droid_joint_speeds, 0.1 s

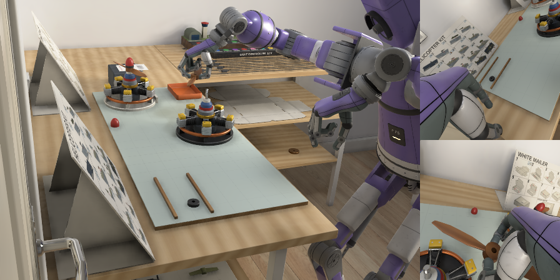R joints 143 115 -88 118 71 -78 52, 369 -540 163, 16 14 -98, 69 -73 0, 13, tips 18 27 107, 17 65 108, 6 44 63, -10 42 56. L joints 150 51 -95 121 98 -60 23, 462 70 214, 0 0 -100, -65 76 0, 18, tips 15 -25 125, 15 -70 126, 6 -44 74, -10 -40 66. Torso joints 316. Base. Camera 1300 679 675, -58 -70 -43, -79 62 6

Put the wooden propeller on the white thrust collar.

[0.11, -0.14, 0.24, 0.11, 0.61, -0.12, -0.67, 1.00, 0.001, 0.010, 0.000, 0.009, -0.009, 0.001, 0.000, 0.000, 0.000, 0.000, 0.000, 0.000, 0.10, -0.01, 0.07, -0.04, 0.11, -0.09, -0.03, 0.82, 0.000, 0.000, 0.000, 0.000, 0.000, 0.000, 0.000, 0.000, 0.000, 0.000, 0.000, 0.000, -0.048, 0.000, 0.000, 0.00]
